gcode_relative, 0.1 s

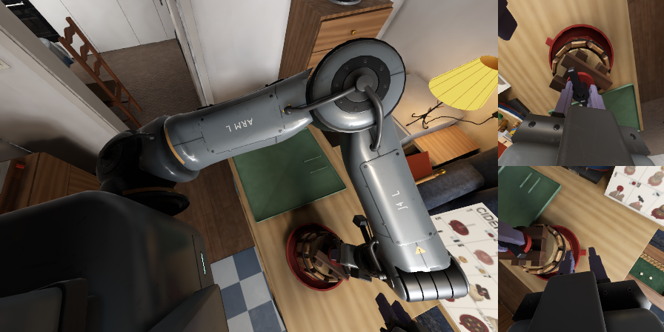R 499 -195 247, 42 44 -79, 72 -69 0, 30. L 438 -54 247, 0 0 -100, -84 54 0, 31. Base. Camera 180 59 824, 14 42 -90, 95 -32 0

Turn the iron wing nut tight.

T2 G91 G1 X0.0 Y0.0 Z0.0 A0.0 B0.0 C0.0 S57.9
